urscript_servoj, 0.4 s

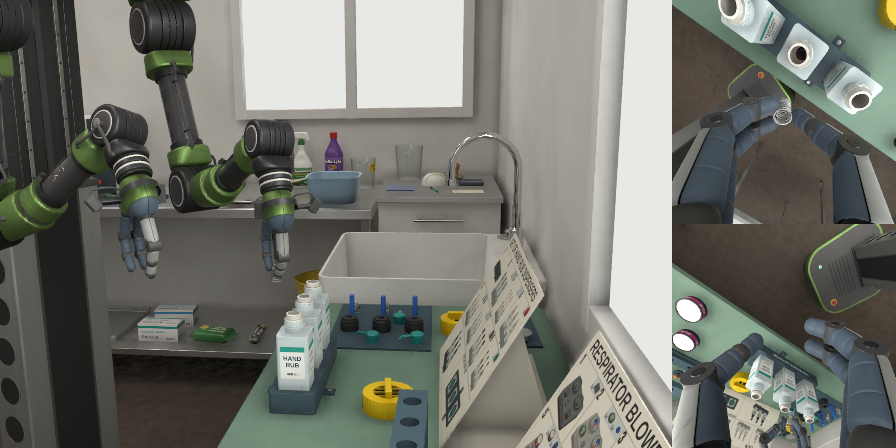R joints -13 -12 140 -23 -94 -151, 391 -195 283, 0 0 -100, -91 42 0, 41, tips 0 -30 145, 12 29 147, -12 28 146. L joints -24 14 104 8 -92 165, 508 27 241, -16 15 -98, 73 -64 -22, 11, tips 0 15 145, 12 -13 147, -12 -13 146. Torso joints 759. Base. Camera 1266 -1051 592, -49 85 -20, 87 50 -2
servoj([-0.2228, -0.2139, 2.4444, -0.4050, -1.6358, -2.6350]) # right
rq_move(171) # right
set_thumb([0.000, -0.030, 0.145]) # right
set_index([0.012, 0.029, 0.147]) # right
set_middle([-0.012, 0.028, 0.146]) # right
servoj([-0.4151, 0.2487, 1.8146, 0.1358, -1.6020, 2.8714]) # left
rq_move(233) # left
set_thumb([0.000, 0.015, 0.145]) # left
set_index([0.012, -0.013, 0.147]) # left
set_middle([-0.012, -0.013, 0.146]) # left
set_torso([0.759])
set_base([0.000, 0.000, 0.0000])

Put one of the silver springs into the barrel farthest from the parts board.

servoj([-0.2239, -0.2155, 2.4468, -0.4050, -1.6365, -2.6340]) # right
set_middle([-0.012, 0.029, 0.146]) # right
servoj([-0.5078, 0.4469, 1.4766, 0.1414, -1.4874, 2.8273]) # left
rq_move(255) # left
set_thumb([0.000, 0.011, 0.144]) # left
set_index([0.012, -0.008, 0.145]) # left
set_middle([-0.012, -0.009, 0.145]) # left
set_base([0.000, 0.000, 0.0001])
